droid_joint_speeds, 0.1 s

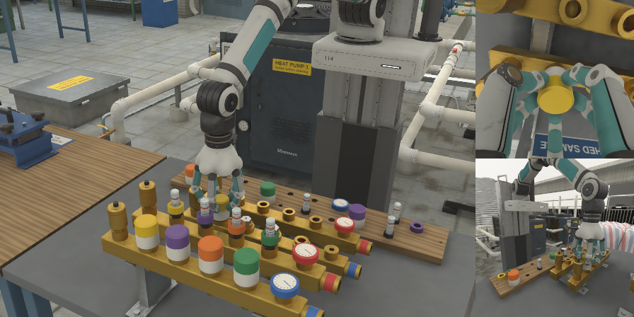R joints 9 64 65 1 51 -57, 728 -100 126, 0 1 -100, 67 75 1, 35, tips 0 -24 146, 24 -7 146, 16 21 146, -15 22 146, -24 -7 146. Torso joints 868. Base. Camera 1520 390 712, -78 -43 -45, -49 87 0

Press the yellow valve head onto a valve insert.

[0.00, 0.12, -0.07, 0.00, -0.05, 0.00, 0.87, 0.000, 0.000, 0.000, 0.000, 0.000, 0.000, 0.000, 0.000, 0.000, 0.000, 0.000, 0.000, 0.000, 0.000, 0.000, -0.001, 0.000, 0.000, 0.00]
